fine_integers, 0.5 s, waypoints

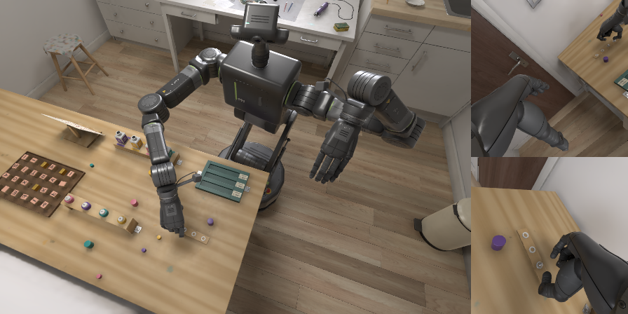R 651 24 46, -1 0 -100, 75 66 -1, 16, tips 17 25 106, 17 69 108, 7 43 74, -10 40 66, -21 39 59. L 349 353 335, 0 0 -100, -100 0 0, 96, tips 15 12 123, 21 -106 124, 4 -106 125, -13 -107 122, -28 -104 102. Base. Camera 793 308 901, -48 -25 -84, -50 87 2
65134,2410,4567,-12842,-28590,57,1582,1732,2530,10645,1704,6881,10758,665,4341,7373,-985,4030,6585,-2148,3893,5916,34934,35284,33471,22214,-22207,24,9600,1505,1203,12307,2109,-10566,12423,400,-10620,12530,-1253,-10691,12154,-2813,-10437,10222,0,0,0

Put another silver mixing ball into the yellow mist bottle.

65976,3530,2808,-13262,-28474,-44,1579,1729,2536,10644,1764,6879,10759,667,4346,7360,-986,4031,6600,-2097,3872,5872,34914,35204,33526,22213,-22210,26,9600,1505,1203,12307,2109,-10566,12423,400,-10619,12530,-1253,-10691,12154,-2813,-10436,10222,-3,-12,-3
